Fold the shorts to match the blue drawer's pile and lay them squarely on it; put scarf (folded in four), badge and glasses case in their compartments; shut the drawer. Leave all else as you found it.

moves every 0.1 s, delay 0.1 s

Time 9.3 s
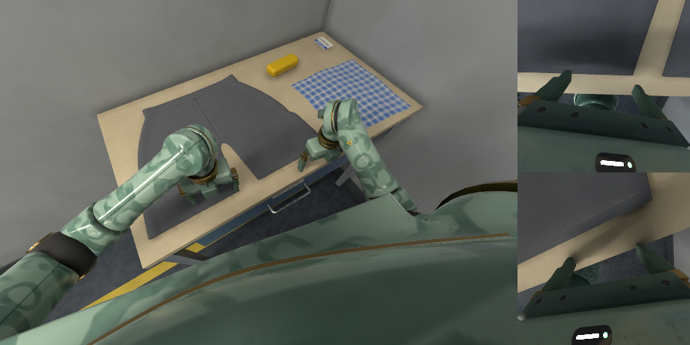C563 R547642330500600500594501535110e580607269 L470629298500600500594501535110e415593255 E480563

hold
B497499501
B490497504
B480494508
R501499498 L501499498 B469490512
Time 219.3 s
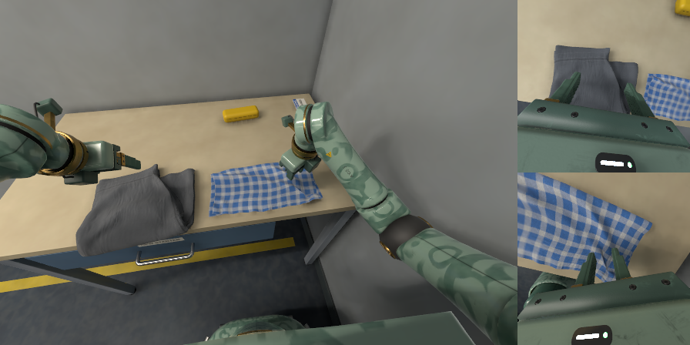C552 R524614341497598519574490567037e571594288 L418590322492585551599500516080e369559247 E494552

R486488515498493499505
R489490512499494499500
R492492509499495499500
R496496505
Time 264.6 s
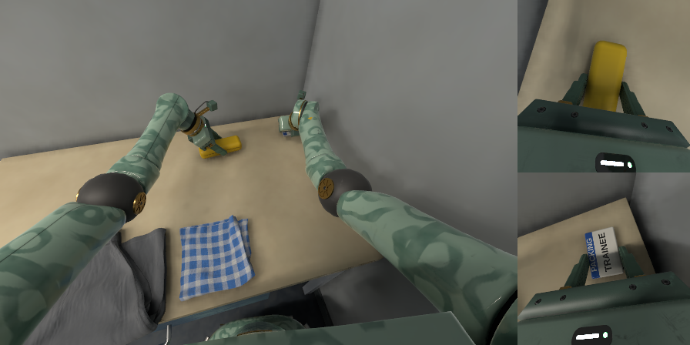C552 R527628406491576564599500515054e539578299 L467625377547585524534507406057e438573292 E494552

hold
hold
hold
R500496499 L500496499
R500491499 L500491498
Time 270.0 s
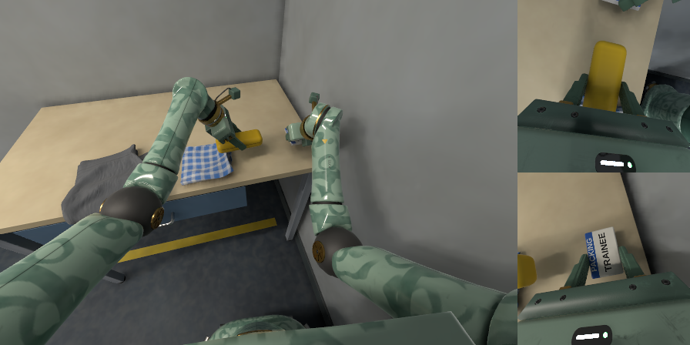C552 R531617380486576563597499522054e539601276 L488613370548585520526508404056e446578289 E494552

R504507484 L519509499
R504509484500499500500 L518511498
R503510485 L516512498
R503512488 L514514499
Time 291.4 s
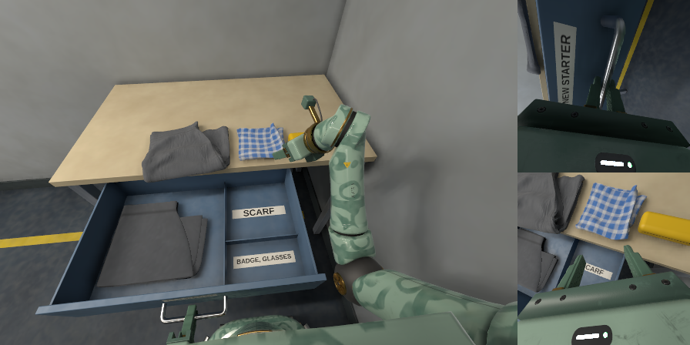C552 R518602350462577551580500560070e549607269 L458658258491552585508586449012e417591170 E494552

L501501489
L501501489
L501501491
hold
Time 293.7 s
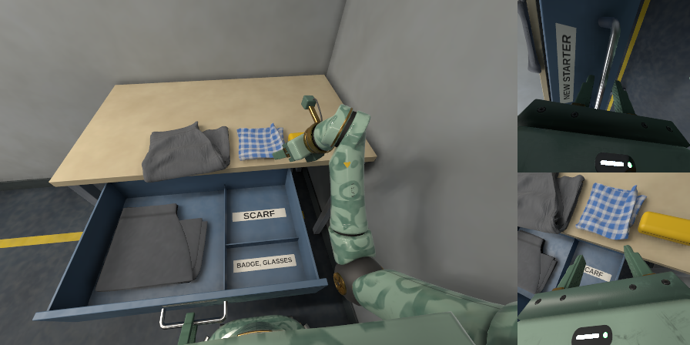C552 R518602351462577551580500560070e549607269 L459656251491552585507585448034e416588167 E494552

L498488487501500501500
L496486489503500501508
L493485492506500501500
L491483495507501501504
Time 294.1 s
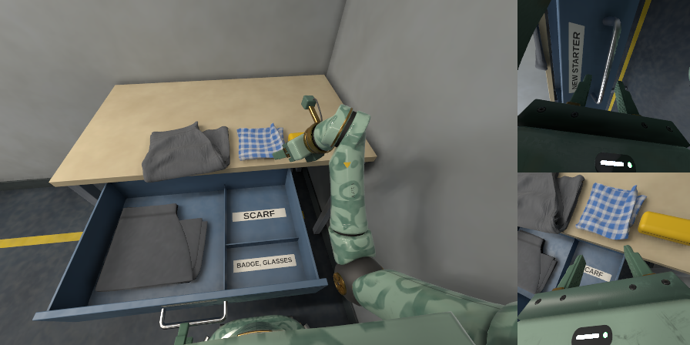C552 R518602351462577551580500560070e549607269 L457650246490549587505587452043e413583165 E494552

L490482497508501501500
L490483497508500502503
L491486497506500502500
L494490498504500501500
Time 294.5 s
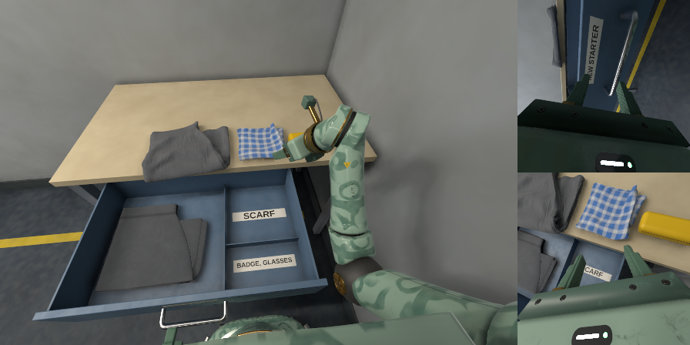C552 R518602351462577551580500560070e549607269 L453644245490540591503592461050e408579164 E494552

L497495500503500500500
hold
hold
hold
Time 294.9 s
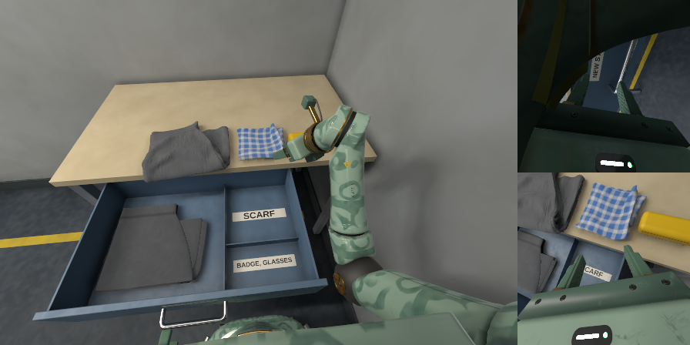C552 R518602351462577551580500560070e549607269 L452642245490537592503593463050e407579164 E494552

hold
R500498500 L500499499
R500492500e500493499 L500493500e501494497
R500483499e499483498 L500485500e503486494
R500476499501500500500e499476498 L500478499e504480492
R500473499e500475499 L500473499e503477491
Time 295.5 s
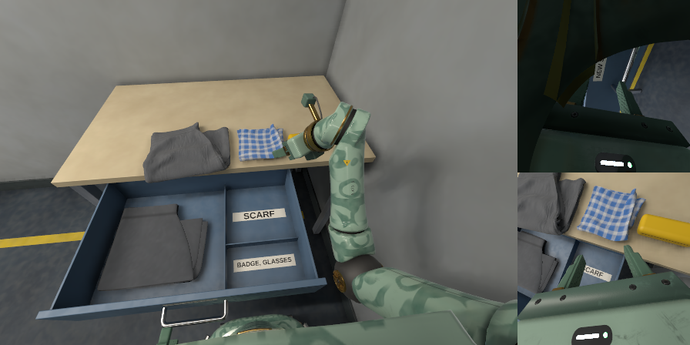C552 R518601352461577552580500560070e549605270 L452642246490537592503593463050e408577164 E494552

R500475500e499475500 L500474500e503478492
R501479500e499477498 L500479500e503481494
R501482500e498478497 L500481500e504482494
R500487500499500500500e497479494 L500485500e505484495
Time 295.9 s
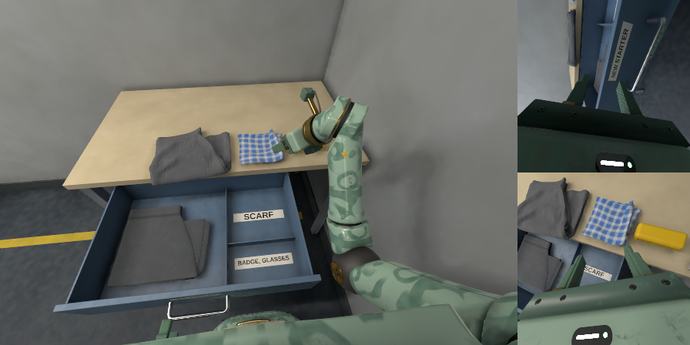C552 R518600356462576552580499560070e548604273 L451641250490537592503593463050e409578164 E494552

Re498487495 Le505490497
hold
R500501500
L500499500
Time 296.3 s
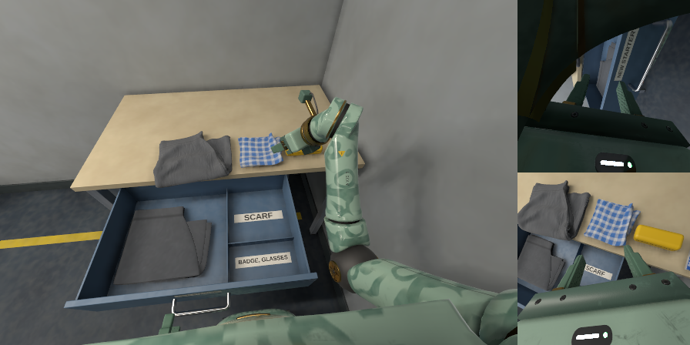C552 R517602357461577551580500560070e547606274 L451643252490537592503593463050e410580165 E494552

hold
hold
B500504500
B500512500
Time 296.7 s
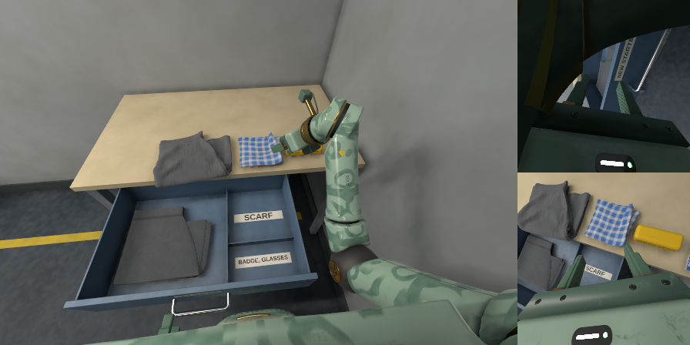C552 R517602357462577551580500560070e547605274 L451643252490537592503593463050e410580165 E494552

B500521500
B500529500
B500536501
B500542501
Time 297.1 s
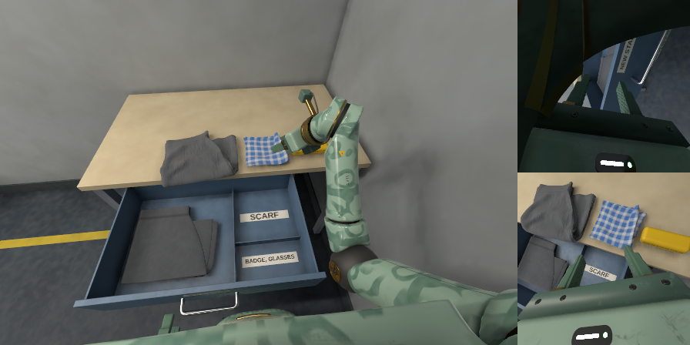C552 R517602357461577551580500560070e545605273 L451643252490537592503593463050e408580165 E494552

B500547500
B500550500
B500551500
B500551501
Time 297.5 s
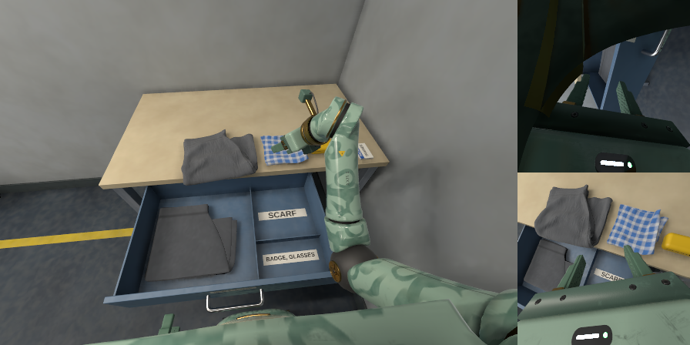C552 R517602357462577551580500560070e545605273 L451643252490537592503593463050e408580165 E494552

B500550501
B500547500
B500542500
B500536500
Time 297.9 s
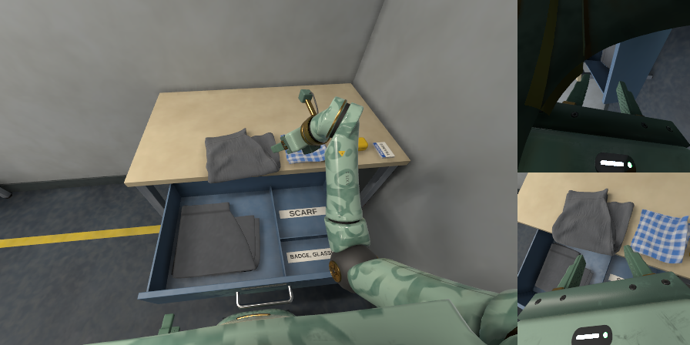C552 R517602357462577551580500560070e546605273 L451643252490537592503593463050e409580165 E494552

B500529500
B500521500
B500513501
hold
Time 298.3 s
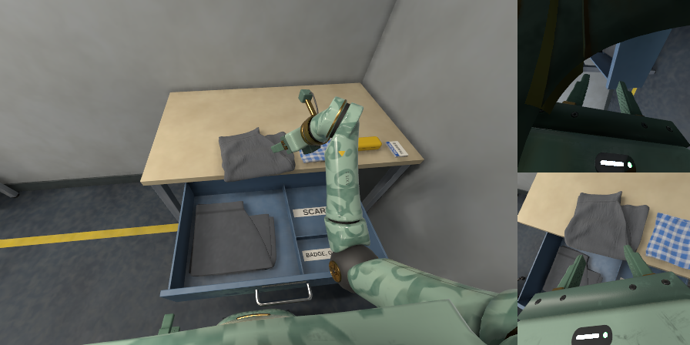C552 R517602357462577551580500560070e547605274 L451643252490537592503593463050e410580165 E494552

hold
hold
hold
hold
